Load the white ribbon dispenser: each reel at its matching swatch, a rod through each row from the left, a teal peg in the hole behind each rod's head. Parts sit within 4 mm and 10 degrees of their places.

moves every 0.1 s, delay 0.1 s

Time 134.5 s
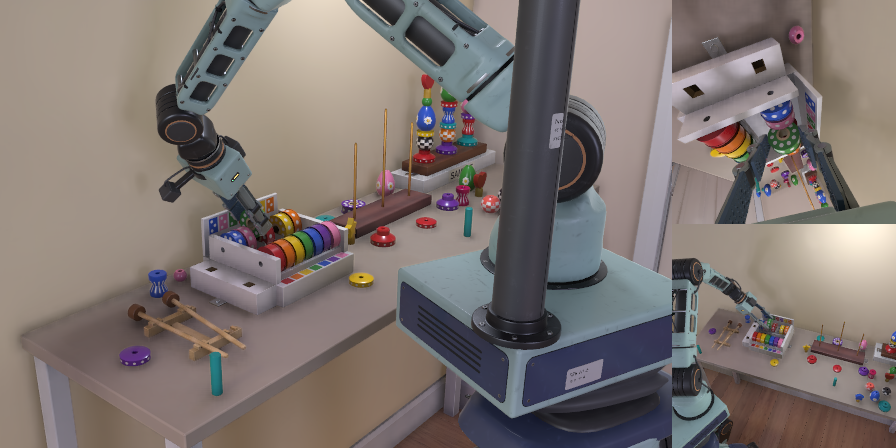C521 R462623566527578557424481563051e496507491

hold
hold
hold
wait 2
R499504501
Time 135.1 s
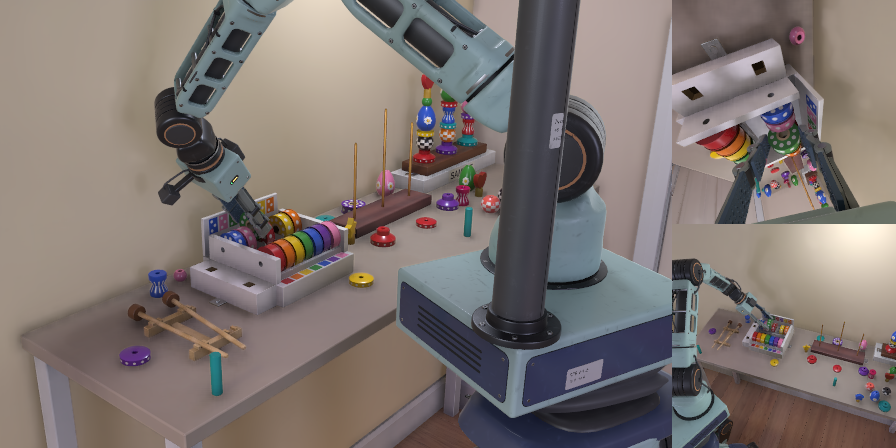C521 R462623566527578557424481563051e495508491

R499508501
R498512502
R498514502500500501500
R499514502
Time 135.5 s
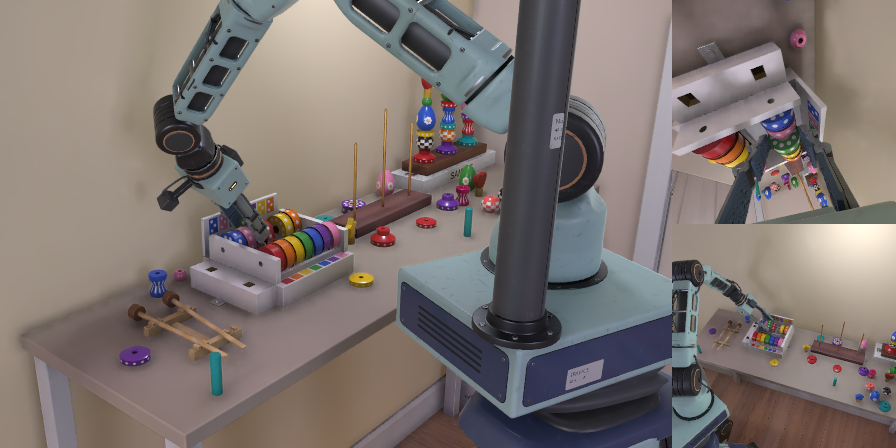C521 R461627566527578557425481563051e494510492

R499507502500500500510
R499506501500500500506
hold
hold
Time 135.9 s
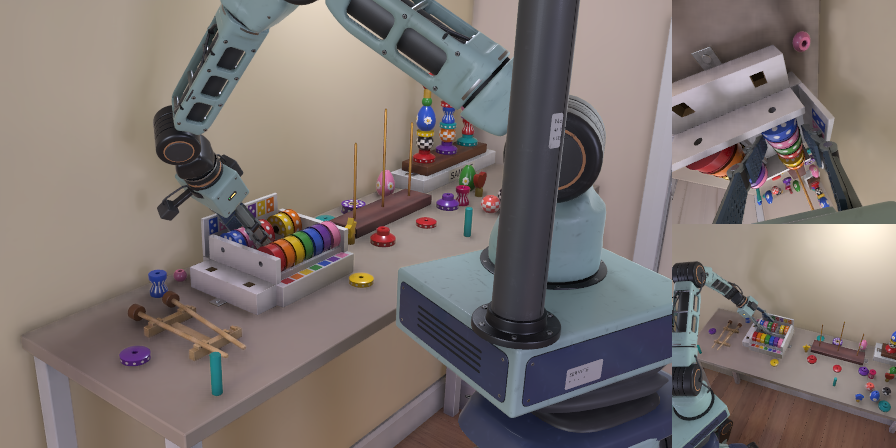C521 R461630567527578557425481563058e492513492

R501497500
R501492499
R502484498
R504472496
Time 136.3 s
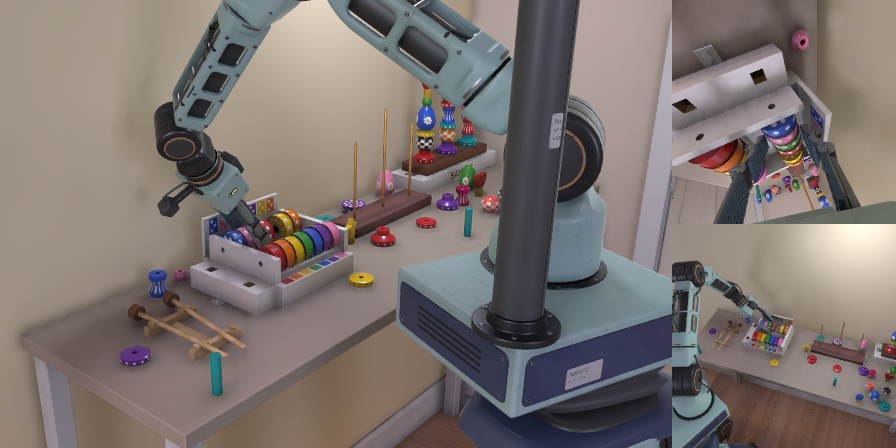C521 R461628566527578557425480563058e493512492

R506463495
R505468496
R503480497
R501491499
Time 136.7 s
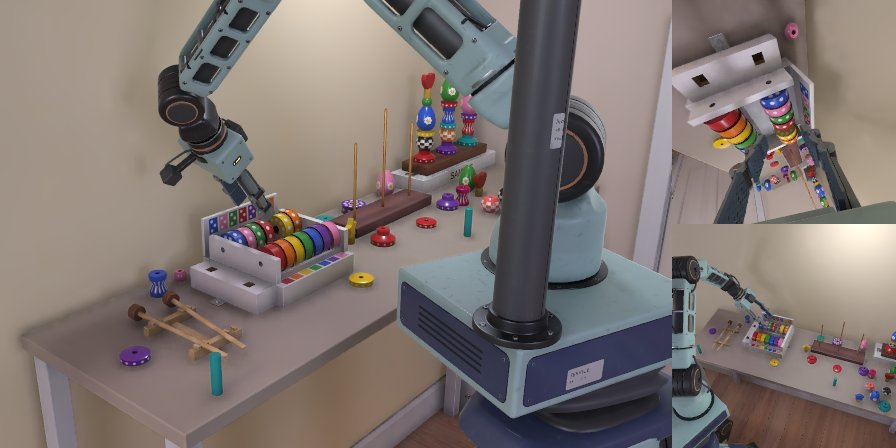C521 R463614565527578557425480563058e499503489

R500497500
hold
hold
B501498500
B503494500
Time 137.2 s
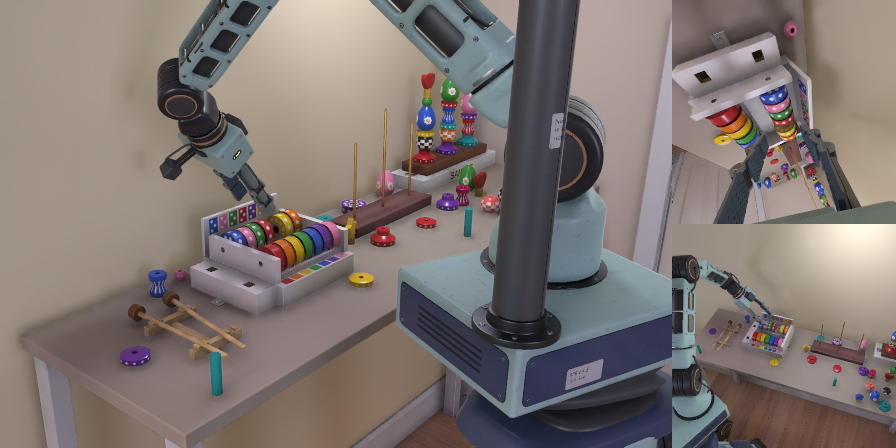C521 R463613565527578557425480563058e500501489

B505487500
B508481500
B510475500
B512471500
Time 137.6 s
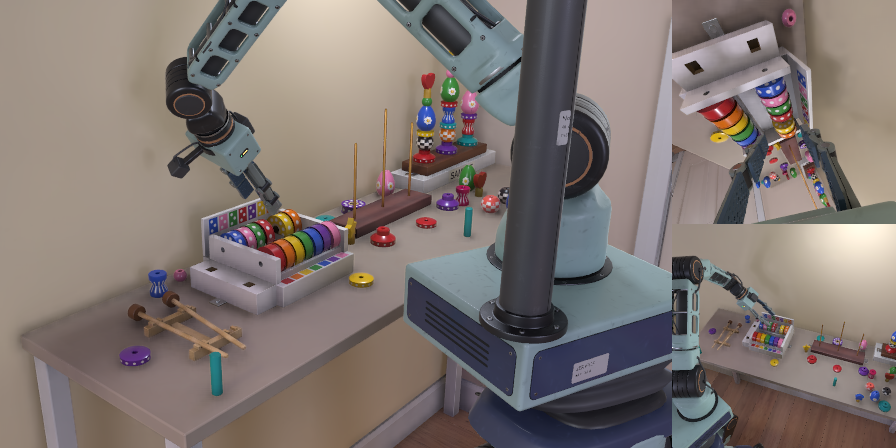C521 R468613570527578557425480563058e505501495

B513467500
B514466500
B514467500
B513469500
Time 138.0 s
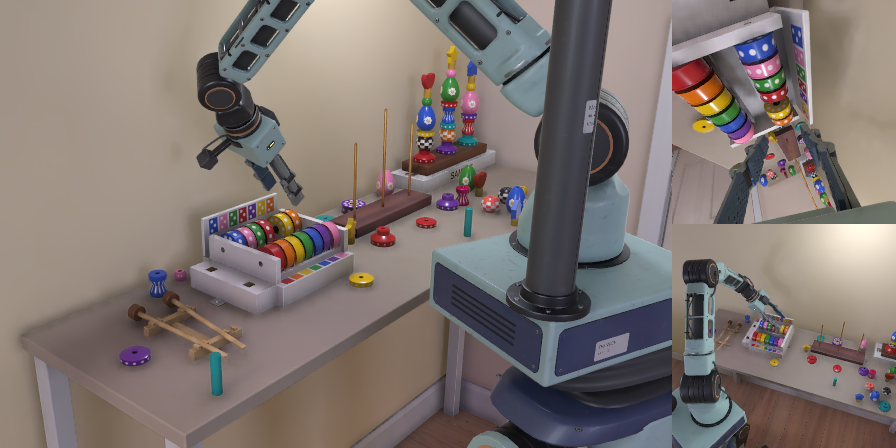C521 R478613582527578557425480563058e516501508

B512471500
B510475500
B508480500
B505487500
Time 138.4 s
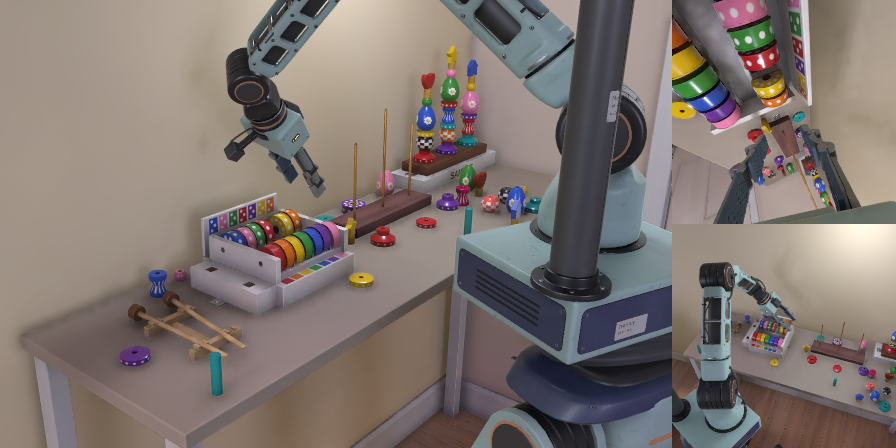C521 R486613592527578557425480563058e523501517

B503494500
hold
hold
hold
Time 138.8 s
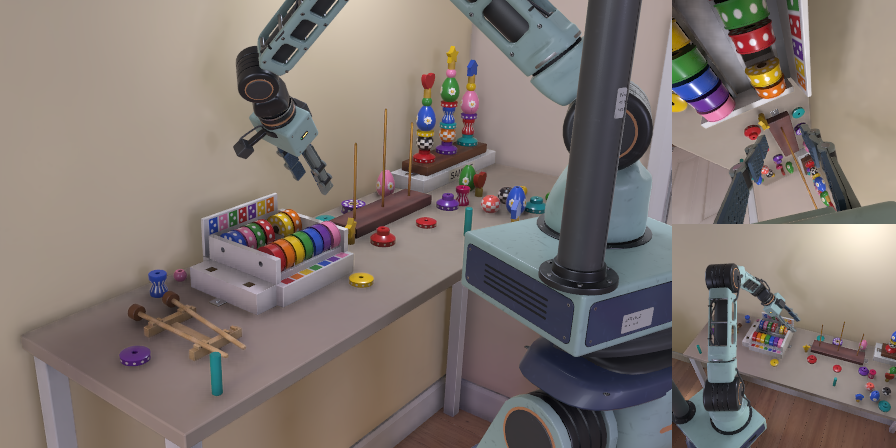C521 R488613594527578557425480563058e525501518

hold
R500499500
R500493500
R500483500499499499500
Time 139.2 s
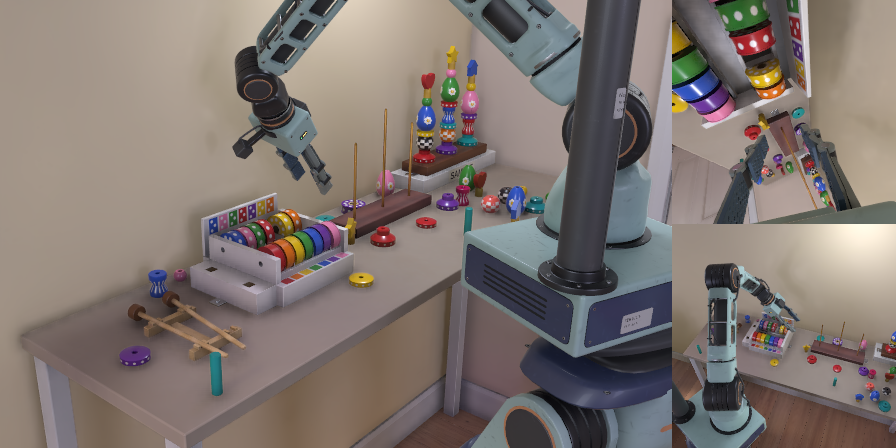C521 R487612594527578557425480563058e525501518

R501469500496495498500
R501457501494491497508
R503450502492489495500
R503449503490487494500
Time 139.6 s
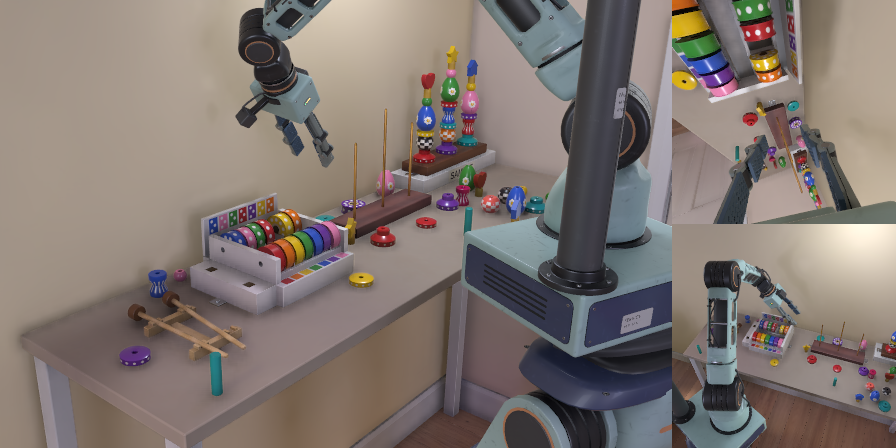C521 R488595594525581554417489555064e535492518

R504448504490486494500
R507449504490485494500
R510451506491485494500
R514455509491485495500
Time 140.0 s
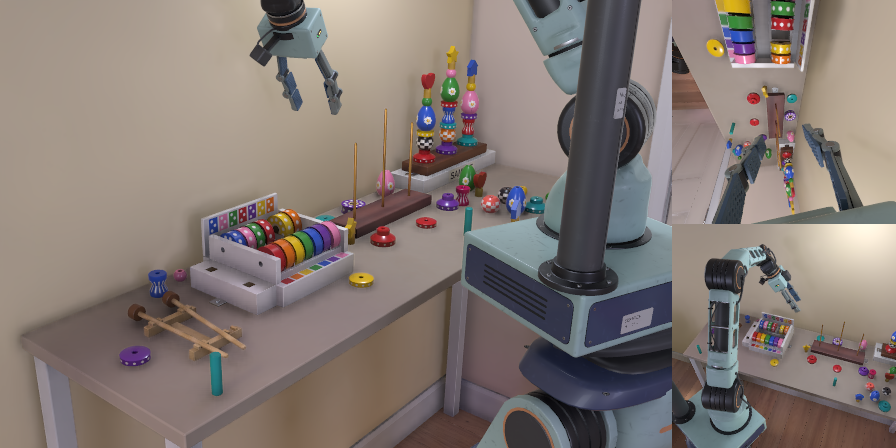C521 R491572596521586547406504535066e547485519

R520473512492487496500
R525492516493488496500
R528512521493487496500
R528526526492485496500
